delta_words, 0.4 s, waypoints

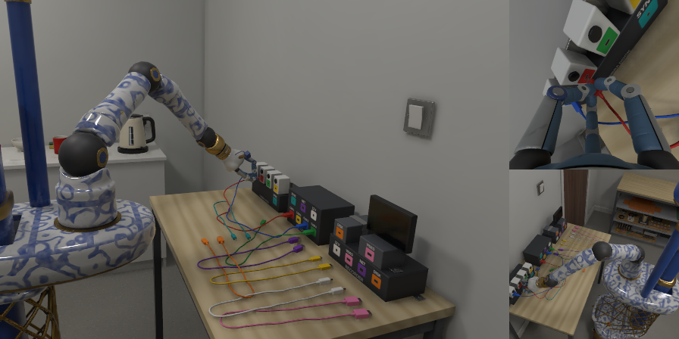R 14 455 1506, 70 65 28, -60 76 -25, 4, tips 0 -5 142, 12 2 145, -12 1 145. Base. Camera 547, 1 27 96, 100 -4 0

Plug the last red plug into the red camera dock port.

R right 11 away 5 tipaway 0 close 4t500503498i484496492m516495492 B500500500
